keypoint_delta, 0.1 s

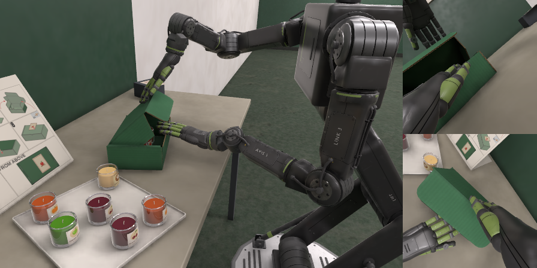R -86 294 938, 35 94 1, -93 35 -11, 28, tips 56 104 74, 27 142 99, 5 153 101, -18 145 97, -40 123 85. L -67 473 902, -58 78 24, 69 63 -36, 31, tips 55 -104 75, 27 -143 97, 4 -155 100, -18 -145 97, -40 -123 85. Base. Camera 1257, 1 42 91, 100 -2 0

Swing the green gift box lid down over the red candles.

R466533499497502500505499502t500500500i500501498m500500500r500500500l500499500 L497519499503499501521522491t500500500i501517515m500500501r500500500l501509510 B500500500
